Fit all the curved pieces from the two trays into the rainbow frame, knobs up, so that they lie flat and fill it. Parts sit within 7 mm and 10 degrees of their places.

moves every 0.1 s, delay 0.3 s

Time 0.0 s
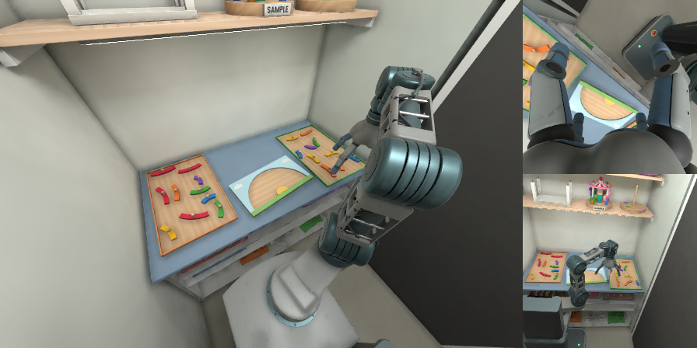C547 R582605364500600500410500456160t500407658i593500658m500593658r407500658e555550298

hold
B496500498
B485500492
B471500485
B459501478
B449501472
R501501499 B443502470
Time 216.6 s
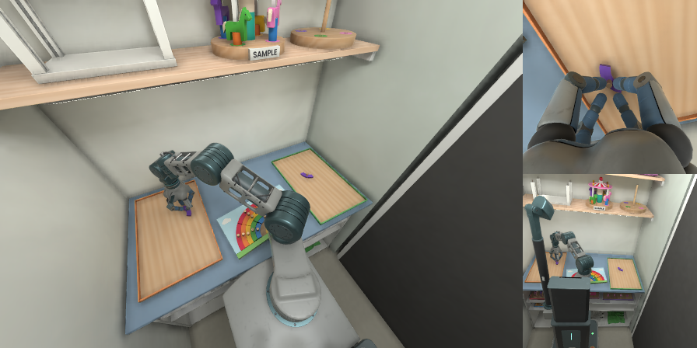C547 R405683370500600500420500560024t500479657i521500658m500522658r478500658e465588342

R501513500
R500511500t500505500i495500500m500494500r505500500
R500508500
R500505500t500505500i495500500m500494500r505500500
Rt500505500i494500500m500494500r506500500
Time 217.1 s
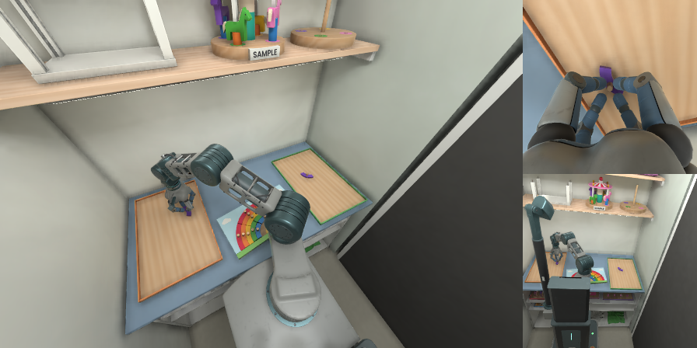C547 R405686370500600500420500560024t500479657i521500658m500522658r478500658e464589343

Rt500505500i495500500m500494500r505500500
Rt500505500i494500500m500494500r506500500
Rt500501499i497500499m500497498r502500499
R500499500t500505497i492500496m500491495r508500496
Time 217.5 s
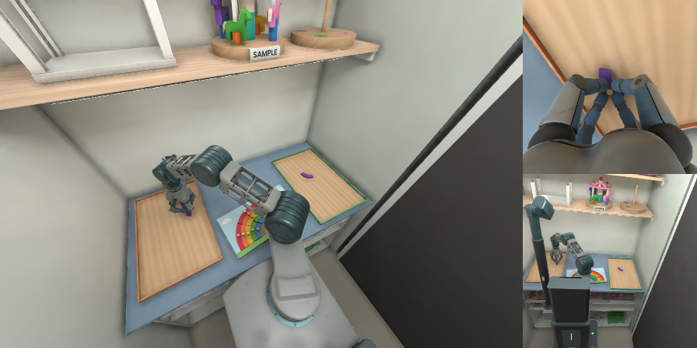C547 R405689370500600500420500560012t500484657i516500658m500515658r484500658e463590343

R500496500t500508495i486500492m500486491r513500492
R500489500t500511494i484500490m500483490r516500491
R501484500t500510495
R503481499500499500500
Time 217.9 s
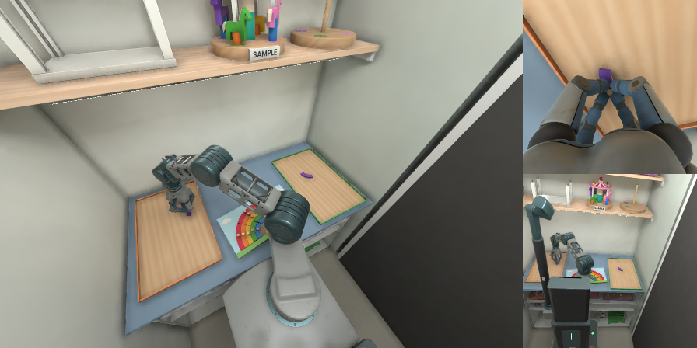C547 R405688370500600500420500560009t500486658i514500659m500514658r486500658e464590343

R507480499500497500500e511490498
R515483498500495500500
R524487497500494500500
R534493495500493499500
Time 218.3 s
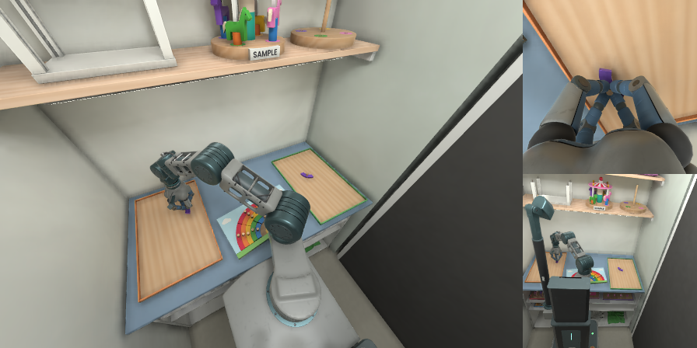C547 R406682370500600500420500560007t500487657i513500657m500513658r487500657e465587342

R542496494500492499500
R548498493500492500500
R551499493500492500500
R552501492499492500500
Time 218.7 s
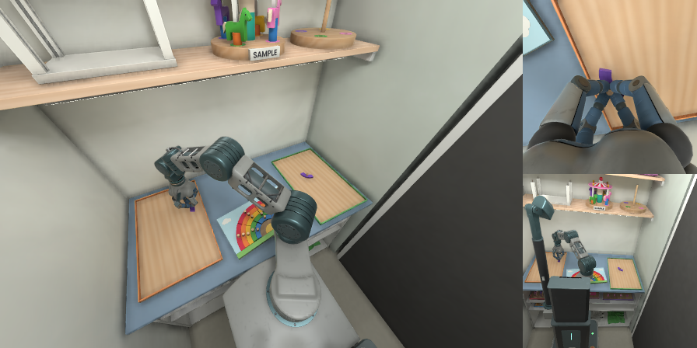C547 R415677369500600500415500553007t500487657i513500657m500513658r487500657e474580341

R552501492499492499500
R553501493500493499500
R553500493500493499500e538487490
R552500492499492500500
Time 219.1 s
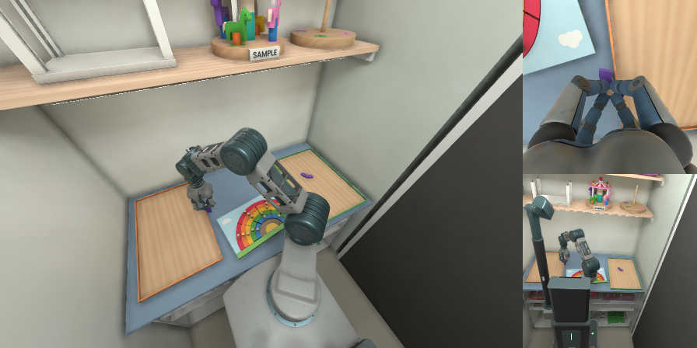C547 R436676366499600501410499543007t500487657i513500657m500513658r487500657e490572338

R552500492499492500500
R552501493500492499500
R552501493500492499500
R552501493500492499500
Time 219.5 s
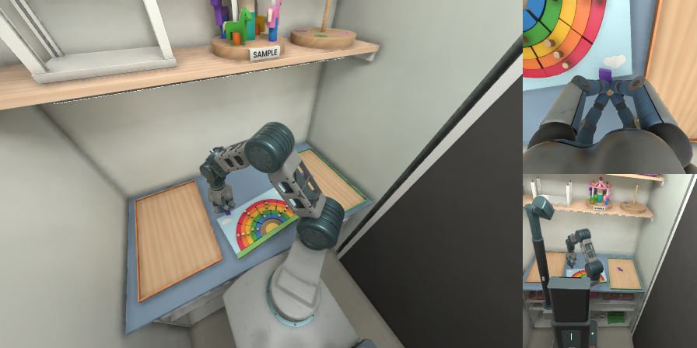C547 R458676362499600501405499532007t500487657i513500657m500513658r487500657e506565333

R552501492499493500500
R552501492499493500500
R552500493500492499500
R549500493500492499500
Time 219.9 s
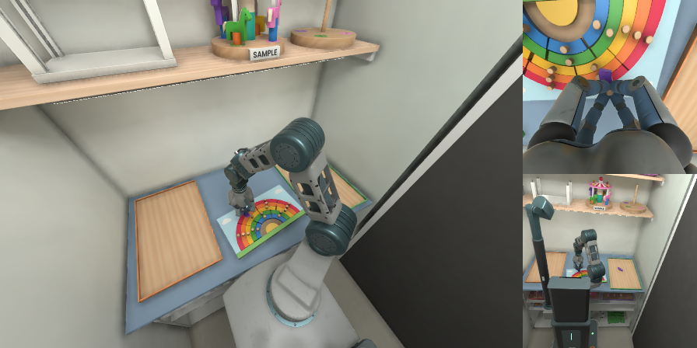C547 R480677359500600501402499521007t500487657i513500657m500513658r487500657e521560328

R544501494500492499500
R535503495500493500500
R527504496500494500500
R517506498500495499500
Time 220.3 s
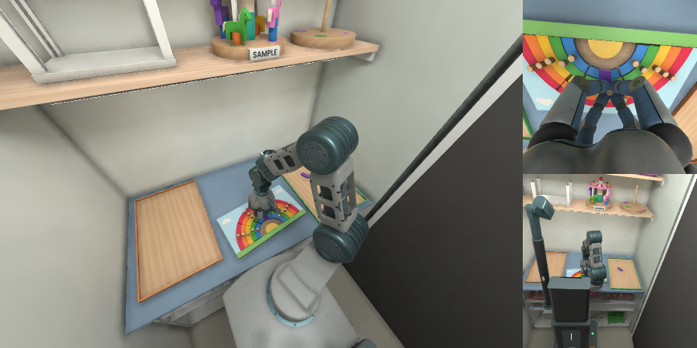C547 R502677356500600501400500510007t500487657i513500657m500513658r487500657e534556323

R508506499500497499500
R503505500
R501503500
hold
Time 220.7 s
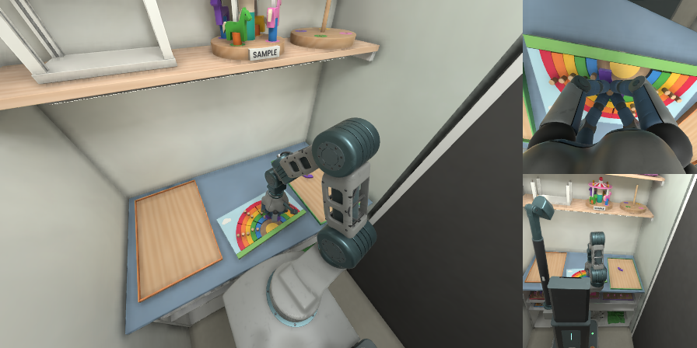C546 R514678354499600501400499500007t500487657i513500657m500513658r487500657e540555320

hold
hold
R500505500500499500500e498504502
R500510500e496506505
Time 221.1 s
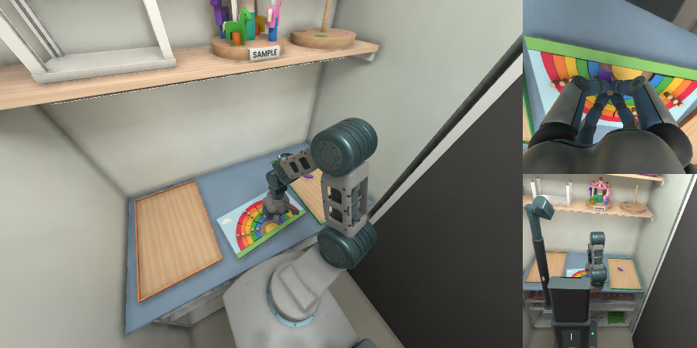C547 R515679354500600501400500499007t500487657i513500657m500513658r487500657e540555321

R500513500500499500500e495506506
R500512500
R500511500
R500510500
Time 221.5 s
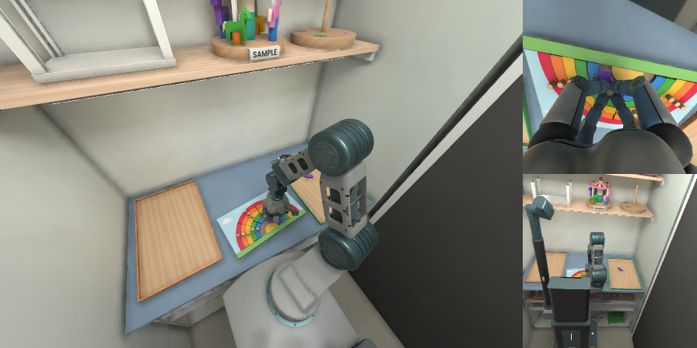C547 R514682354500600500400500498007t500487657i513500657m500513658r487500657e539557322

R501508501
R503507501
R502505501
R501504500
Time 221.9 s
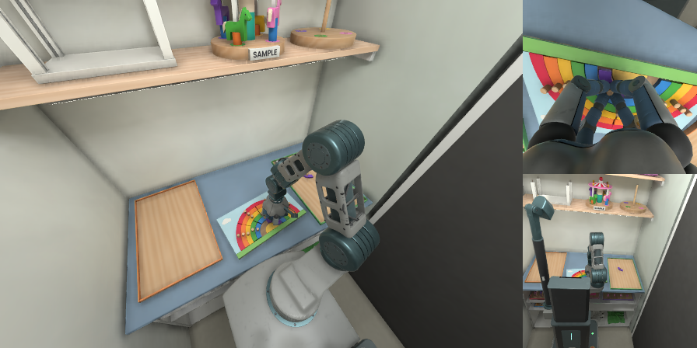C547 R515686354500600500400500498007t500487657i513500657m500513658r487500657e537559325

hold
hold
Rt500507496i489499494m500488494r512499493
Rt500502499i496500498m500496498r504500498
Rt500499500i501500500m500501500r499500500
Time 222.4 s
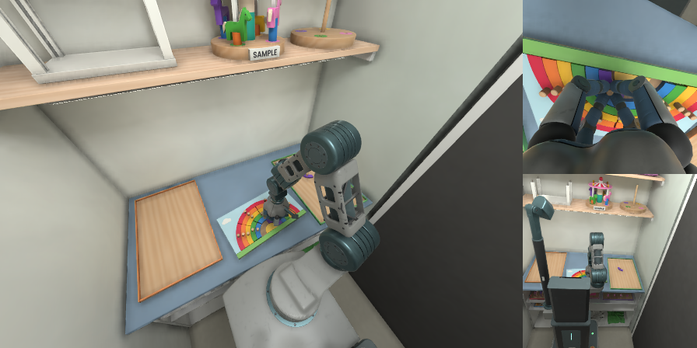C547 R515688355500600501400500498008t500486657i514500657m500513658r487500657e536560326

Rt500497500i503500500m500503500r497500500
Rt500495500i505500500m500505500r495500500
Rt500492500i508500500m500509500r492500500
Rt500495500i506500500m500510500r492500500
Rm500509500r492500500
Ri501500500m500507500
R500497500m500504500r496500500
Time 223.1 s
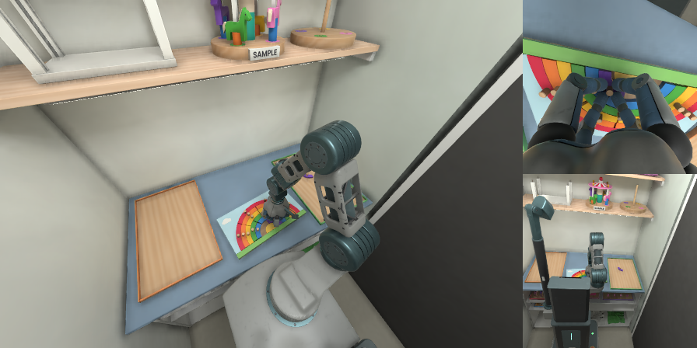C547 R515688355500600501400500498019t500480657i520500658m500518657r481500657e536560326

R500492501500499500500i498500499m500502500r499500500
R502486503500497500500t500504498i492500496m500492497r508500497
R504483506500495500500t500507497i487500494m500486495r514500495
R509486513500492500500t500499501i502500501m500497501r502500501
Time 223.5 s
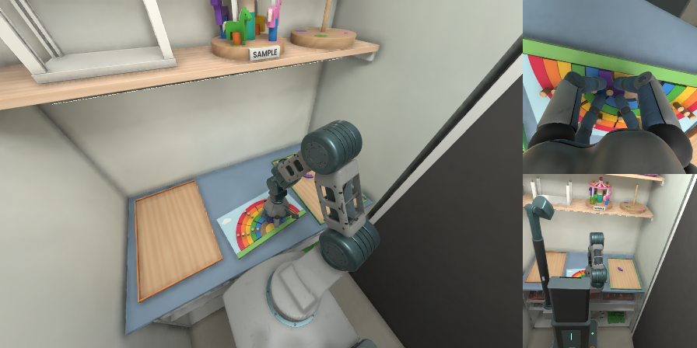C547 R515687354500600500400500498028t500479657i522500658m500526657r475500657e537560326

R514490520500489500500t500499501i501500501m500501501r499500501
R520495529500486500500t500495502i508500504m500505503r494500503
R525499536500485500500
R529501541500485500500r498500501
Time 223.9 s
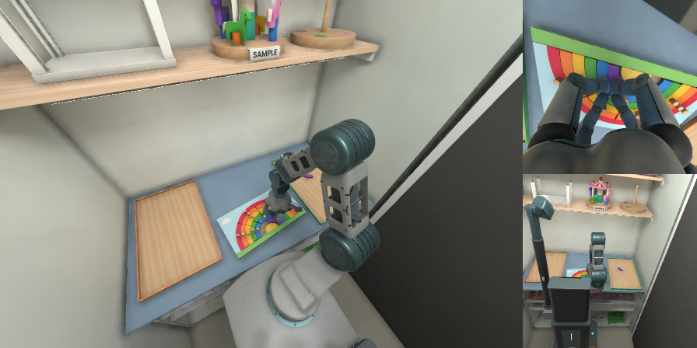C546 R518681359500600501401500489017t500482656i515500655m500518655r483500655e540557323

R531501544500486500500
R532500545501486499500i501500500
R531500545501485499500
R531501545501485500500
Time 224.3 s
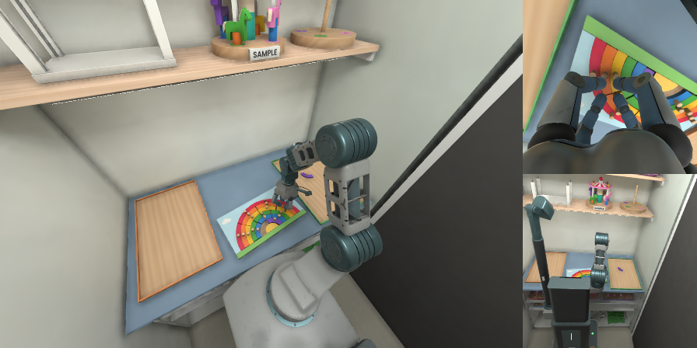C547 R527680372499600500405500470024t500479657i520500657m500521657r479500657e545559329

R531501545500485500500e514519523
R532500545501486500500
R532500544501486499500
R531501545501485499500
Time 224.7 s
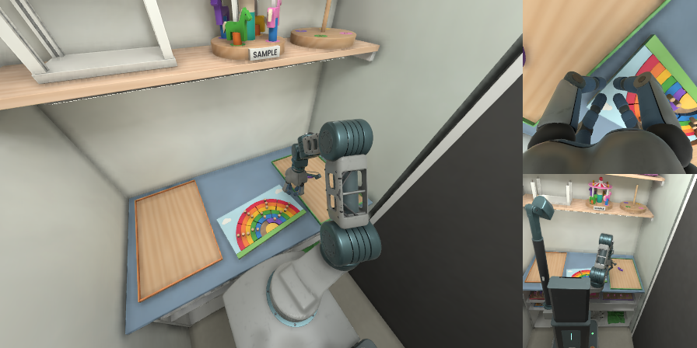C547 R542680393499600500414499448024t500478657i521500657m500522657r478500657e550565340

R530501545501485500500
R529500542501486500500
R527501537501486499500
R521503531501486499500
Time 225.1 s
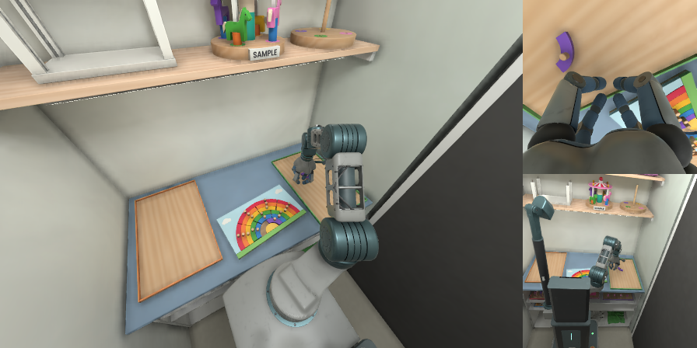C547 R555680412500600500427500431024t500478657i521500657m500522657r478500657e555574350

R515504523501487500500
R510505514501491500500
R505506508500494499500
R501505504
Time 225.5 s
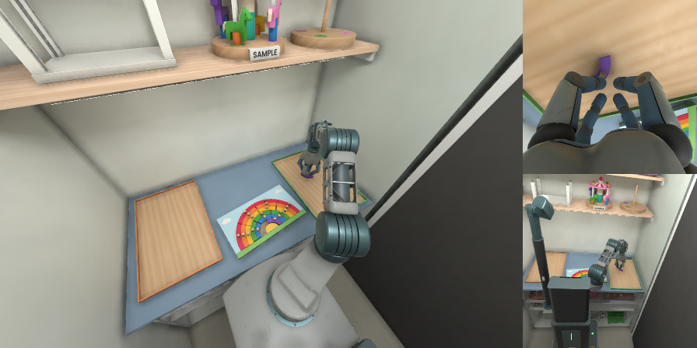C547 R566681426500600500443500418024t500478657i521500657m500522657r478500657e559584360

hold
R500501500
hold
hold
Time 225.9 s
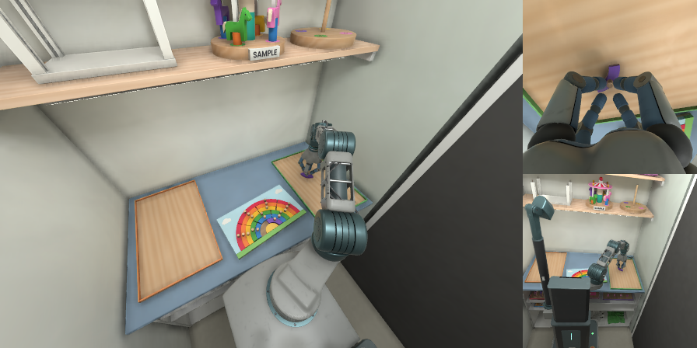C547 R568683429500600500449500414024t500478657i521500657m500522657r478500657e560588364

hold
R500506499501501500500
R501511499
R500513500500501501500
R500512500t500504500i495500500m500496500r504500500
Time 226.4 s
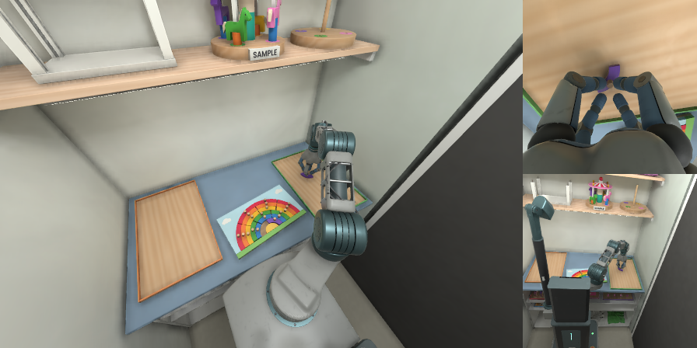C547 R568683429500600500449500414024t500478657i521500657m500522657r478500657e559588364

R500509500
R500505500t500504500i495500500m500496500r505500500
Rt500505500i495500500m500496500r505500500
Ri495500500m500496500r505500500
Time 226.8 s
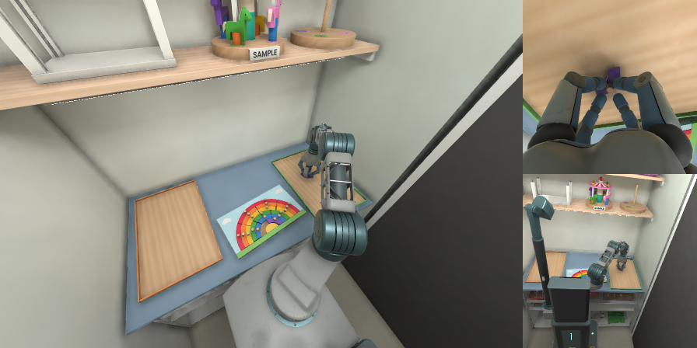C547 R568688429500600500448500415023t500479657i521500657m500521657r479500657e560590365

Rt500505500i495500500m500496500r505500500
Rt500505500i497500500m500495500r505500500
R500498500t500499500i500500499m500498500r500500499
R500495500t500503498i493500496m500495497r506500496
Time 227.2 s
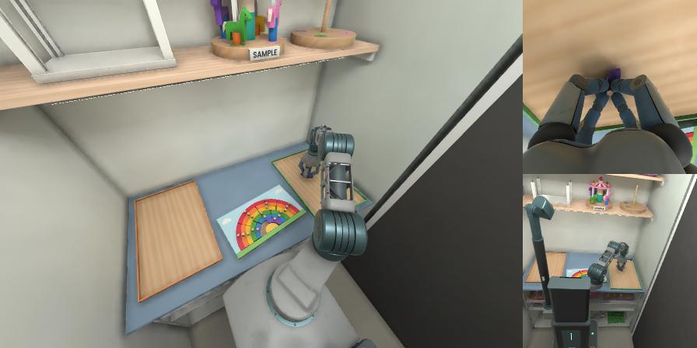C547 R568689429500600500448500415012t500485657i515500658m500516657r485500657e560591365

R500489500t500507496i486500493m500489494r512500493
R499484499t500511494i483500491m500486491r516500491
R498480497500503500500m500486492
R495480494500507500500r515500492
